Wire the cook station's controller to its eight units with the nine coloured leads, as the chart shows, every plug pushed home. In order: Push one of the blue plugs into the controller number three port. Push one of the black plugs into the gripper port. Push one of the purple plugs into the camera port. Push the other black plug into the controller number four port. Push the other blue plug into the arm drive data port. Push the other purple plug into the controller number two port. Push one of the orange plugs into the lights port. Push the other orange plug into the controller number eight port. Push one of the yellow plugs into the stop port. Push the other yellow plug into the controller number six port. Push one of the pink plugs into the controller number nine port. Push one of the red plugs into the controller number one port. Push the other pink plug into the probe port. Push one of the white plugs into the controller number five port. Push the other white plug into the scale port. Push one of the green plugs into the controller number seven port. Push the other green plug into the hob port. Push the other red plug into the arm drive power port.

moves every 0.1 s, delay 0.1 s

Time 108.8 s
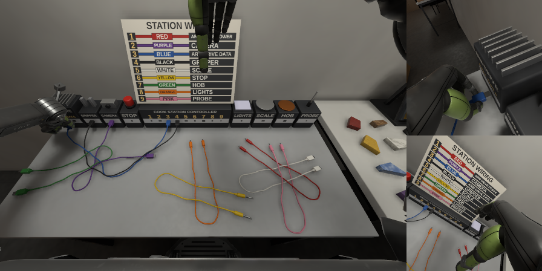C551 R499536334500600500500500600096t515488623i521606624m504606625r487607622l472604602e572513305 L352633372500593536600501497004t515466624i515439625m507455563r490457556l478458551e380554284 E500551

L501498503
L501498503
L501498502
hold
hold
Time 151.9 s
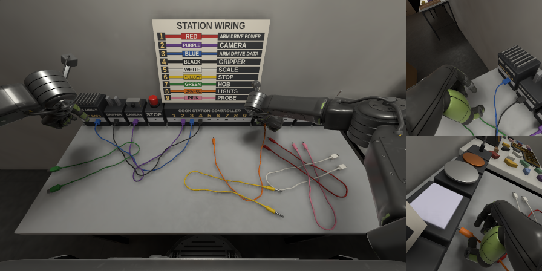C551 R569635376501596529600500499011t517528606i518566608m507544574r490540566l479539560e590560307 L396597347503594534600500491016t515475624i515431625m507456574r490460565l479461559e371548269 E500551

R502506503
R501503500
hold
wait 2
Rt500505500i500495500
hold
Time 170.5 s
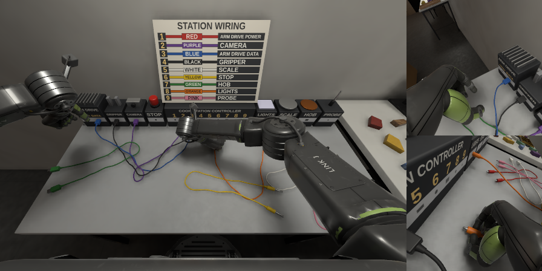C551 R511648360500596529600500499000t518535605i519556607m506543571r490540563l479539557e548577312 L397597347503594534600500491016t515475624i515431625m507456574r490460565l479461559e372548269 E500551

R522472497498500500500m500500497r500500497l500500498
R537477496497500500500m500500497r500500497l500500498
R547486498497500500500m500500497r500500497l500500498
R548495501497500500500e538485499
R537502507m500500497r500501498l500501498e523488499
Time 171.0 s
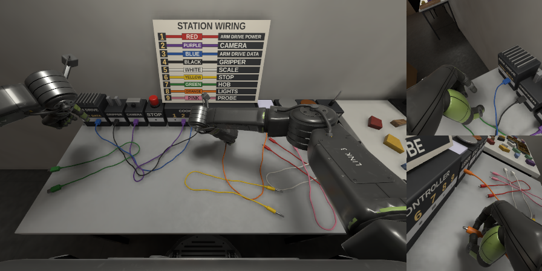C551 R525636359500596527600500499000t518535606i519556607m506543567r490540559l479540554e564570314 L397597347503594534600500491016t515475624i515431625m507456574r490460565l479461559e372548269 E500551

R523505510499500500500
R511503507
Rm500501499r499501499l500501499
hold
R501499499
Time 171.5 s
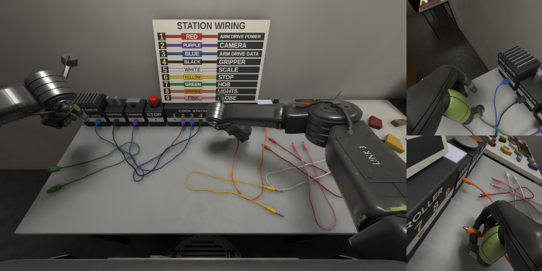C551 R536638362500597524600500500000t518535606i519556607m506544564r490541557l478541552e571567313 L396597347503594534600500491016t515475624i515431625m507456574r490460565l479461559e371548269 E500551

R501499500m500501499r500502499
R501500505
R501500510500501500500
R501499514500502500500
R500499517500502500500
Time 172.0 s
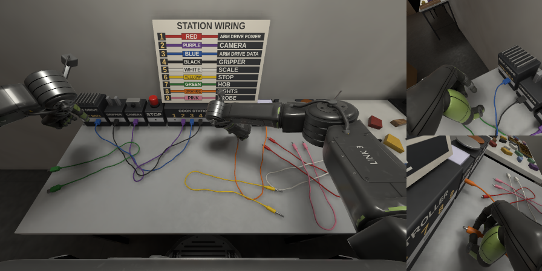C551 R536638366501597524600500498001t518535606i519556607m506545562r490543556l478542551e570567314 L396597347503594534600500491016t515475624i515431625m507456574r490460565l479461559e371548269 E500551

R500499518500502500500
R501499517500502500500
R501499514
R501499510
R501498507
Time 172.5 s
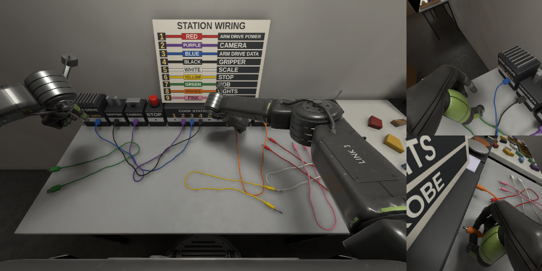C551 R536638375502597524600500495001t518535606i519556607m506545562r490543556l478542551e563567315 L396597347503594534600500491016t515475624i515431625m507456574r490460565l479461559e371548269 E500551

R501498505
R501499504
R501499504
hold
hold
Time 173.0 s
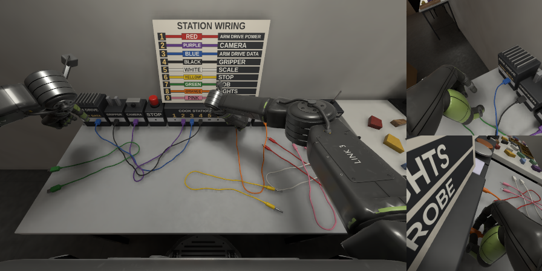C551 R536638378502597524600500495001t518535606i519556607m506545562r490543556l478542551e560567315 L396597347503594534600500491016t515475624i515431625m507456574r490460565l479461559e371548269 E500551

hold
R502499501500498500500
R503499501
R502499505500502501500
R501499509500506501500
